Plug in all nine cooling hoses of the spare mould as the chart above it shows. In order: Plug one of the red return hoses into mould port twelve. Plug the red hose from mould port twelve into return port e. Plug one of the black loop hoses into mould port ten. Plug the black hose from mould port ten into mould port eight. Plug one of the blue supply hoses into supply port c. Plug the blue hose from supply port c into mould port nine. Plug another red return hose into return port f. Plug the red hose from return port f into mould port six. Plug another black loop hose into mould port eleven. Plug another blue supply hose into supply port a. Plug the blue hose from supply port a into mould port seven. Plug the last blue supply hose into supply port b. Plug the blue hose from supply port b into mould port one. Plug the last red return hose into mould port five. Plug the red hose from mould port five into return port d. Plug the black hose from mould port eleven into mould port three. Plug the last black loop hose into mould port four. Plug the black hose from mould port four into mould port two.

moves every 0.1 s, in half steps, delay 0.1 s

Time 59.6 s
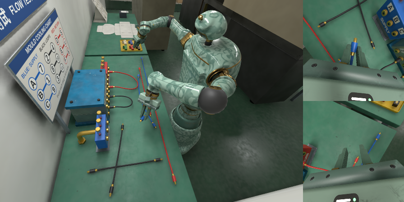C548 R480651542465588531565500576034e551604574 L502658357474588461418500557017e559583327

L413502512501542502500
L416504512499542503500
L421514514499542503500
L432526512501540502500
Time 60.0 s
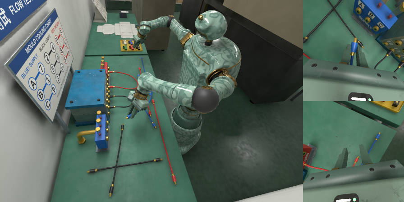C548 R480651542465588531565500576034e551604574 L484659359463588471438500578017e555586329

L446544508501540502500
L458560505501542502500
L468568501499540503500
L472566501498534501500
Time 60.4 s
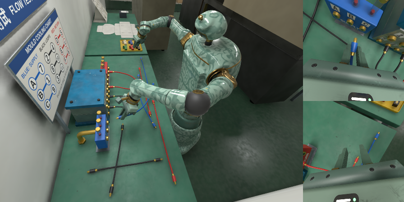C548 R480651542465588531565500576034e551604574 L473667361457588483463500593017e551593330

L471546499500522500500
L471524499500512500500
L482510497
hold
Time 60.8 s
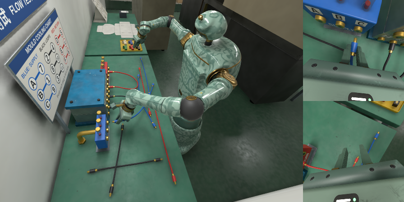C548 R480651542465588531565500576034e551604574 L466677361454588491480500598017e548600331

L500500500
hold
hold
L491500501500502500500
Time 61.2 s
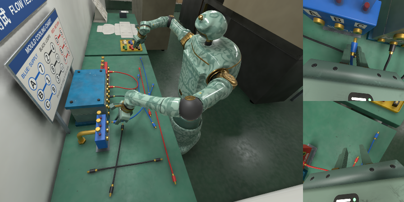C548 R480651542465588531565500576034e551604574 L465678361454588491481500598017e547601331

L481502500
L477502498502502499500
L478500495
L480498494
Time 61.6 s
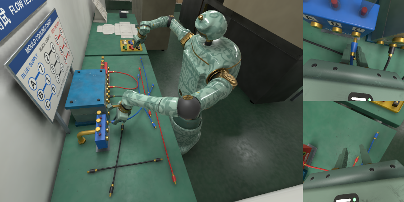C548 R480651542465588531565500576034e551604574 L462678361455589491482500598017e546602333

L476500496
L474500495
L471500495
hold
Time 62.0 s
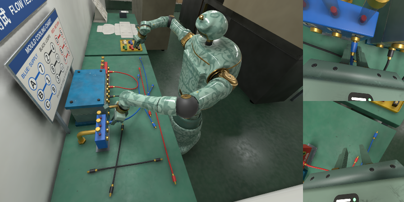C548 R480650542464588531565500576034e551604574 L460678360456589492481500598017e544603335

L479500497
hold
hold
L486500497
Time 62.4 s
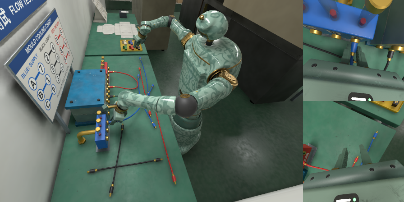C548 R481650542464588531565500576034e551604574 L459678360457590492481500598017e543603336

L492502498
L497502499
L503502501
hold
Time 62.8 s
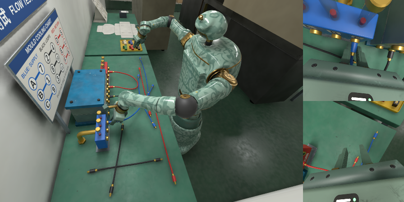C548 R480651542465588531565500576034e551604574 L459678360455589492481500598017e544603335

L502500503
hold
hold
R502500473500508500500 L501500502500500500514
R504500441500518500500
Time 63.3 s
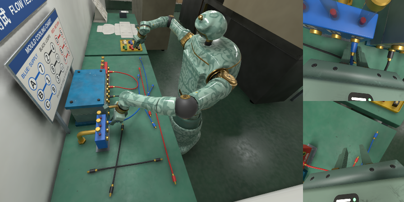C548 R480651541465588531566500575034e551604574 L459678360454589491481500598022e544603335

R504500412500528500500 L499500498
R506500395500534500500
R509504389500536500500
R517510391499538498500 L503492501
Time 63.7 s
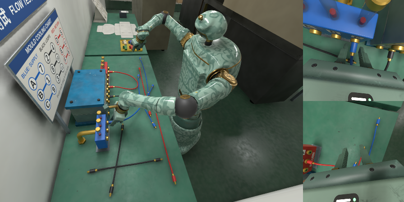C548 R480651522472588538580500560034e537594564 L459679360455589491481500598031e544603335

R527518396497538499500 L515474502
R538526401498540501500 L531454500500498500503
R550538410498540501500 L552444489500490500500
R560546418499540498500 L567446475500480500500
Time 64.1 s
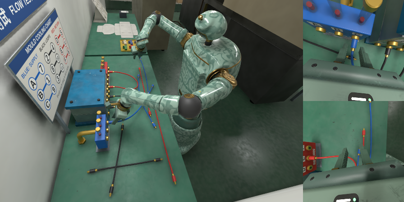C548 R486655501483588545594500534034e520591545 L463672360454589491480500598034e546600333

R569554429499538498500 L577456461500470500500
R575560435499538498500 L584466453499462498500
R577564438497538499500 L586474449499460498500
R580566439497538499500 L586474449499460498500
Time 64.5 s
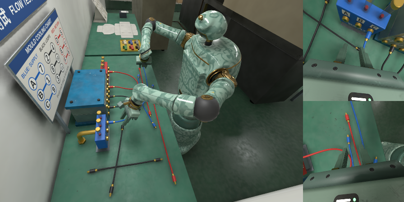C548 R500667486497588547600500507034e510599531 L479664352457588481459500591034e557592325

R581566440500538500500 L586474449499460498500
R577564443500538500500 L588474448499458498500e560496468
R565554450497532499500 L586474449500458500500e563506465
R551542461497526499500 L586474449500460500500
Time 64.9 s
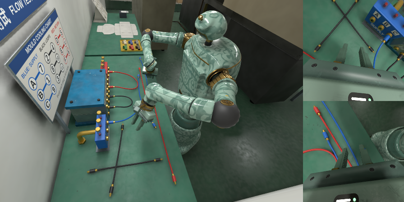C548 R516680473509588547598500480034e505614519 L497658341464588470435500576034e570589317

R528522478 L586470449499460498500
R512508493500506500500 L584474450499460498500e561516476
L570478457499464498500e553522479
L556484465499472498500e541516486
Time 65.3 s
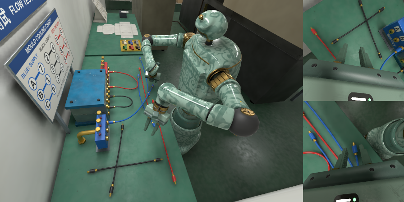C548 R521684469513588545596501471034e505622514 L514653331473588461417499555034e584591311

L532490480499484498500e523502495
hold
hold
R500500500
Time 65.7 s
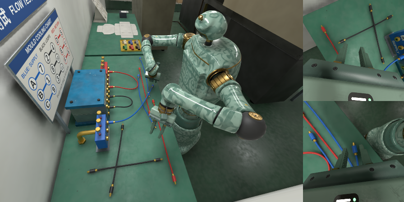C548 R521684469513588545596500471034e505623514 L519651328477588459412500547034e590593309

R500504500497500499500 L503500501
R499518498491498501500
R499534498484496505500
R498544497483496506500
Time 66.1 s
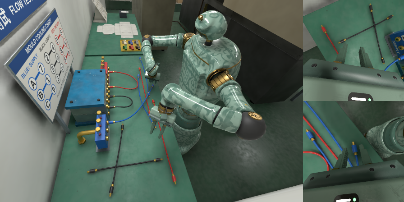C548 R521687469513590542596500472034e505624516 L519651328478588458412500547034e590593309

R498546497484496505500
R499542498489498502500e512536516
R500534500
R500520500
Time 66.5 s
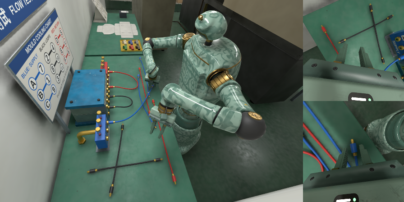C548 R521696469510594533597499474034e508631520 L519651328478588458412500547034e590593309

hold
hold
R503498501500500500466
hold
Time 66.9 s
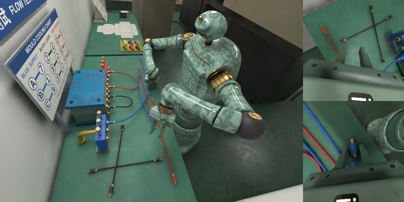C548 R521698468509594533597500474034e508633520 L519651328478588458412500547034e590593309

hold
hold
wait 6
R501484502500490500500
R500468500501480502500
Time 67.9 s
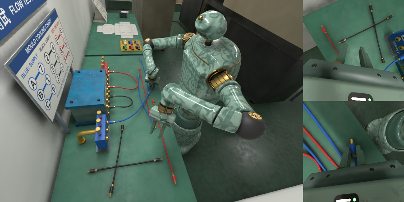C548 R521698469510594533597499474017e508633520 L519651328478588458412500547034e590593309

R495456496503472501500
R488456489504466500500
R477464479503462501500
R468474471503462501500
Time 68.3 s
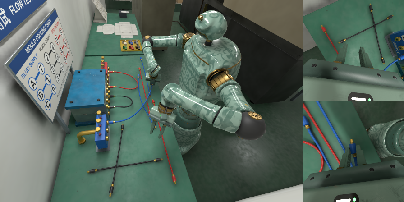C548 R520690468503593536600500492017e506625517 L519651328478588458412500547034e590593309

R461482463502462499500
R456488459503462501500
R455492457501462502500
R454492456501462502500
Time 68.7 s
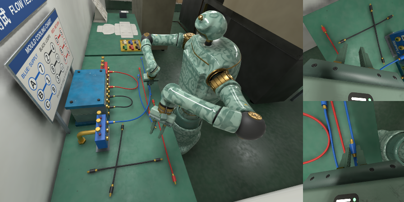C548 R512686460493593537598499520017e504617508 L519651328478588458412500547034e590593309

R455492457501462502500e499484465
R453492459501462502500
R453492459501462502500
R455492457501462502500
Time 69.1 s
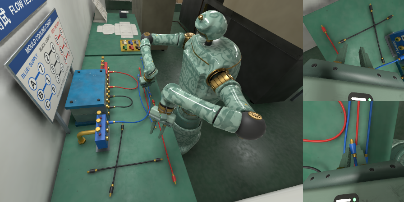C548 R502685451482592535589499546017e503613500 L519651328478588458412500547034e590593309

R454490456499462503500
R454492456499462503500
R455492457500462504500
R455492457502462503500
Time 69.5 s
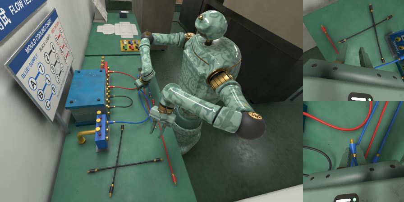C548 R492683442472591530573500569017e504610494 L519651328478588458412500547034e590593309

R454490456501462502500
R454490456499462503500
R455492457499462503500
R453492459499462503500
